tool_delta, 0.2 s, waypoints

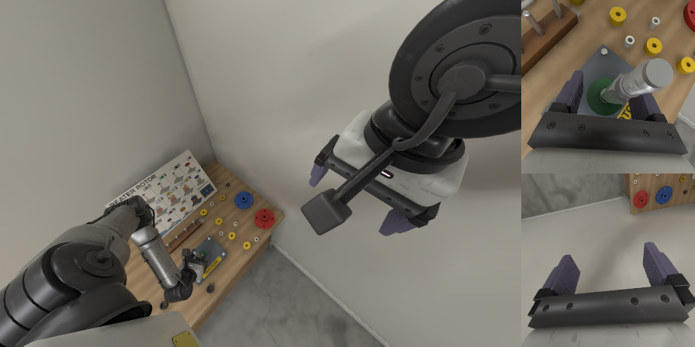R 126 218 110, 0 100 0, -74 0 67, 94. L -272 886 140, 16 62 77, 98 0 -20, 67. Base. Camera 960, 0 83 55, 100 0 0

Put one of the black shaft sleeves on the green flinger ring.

L500500482 B500500500
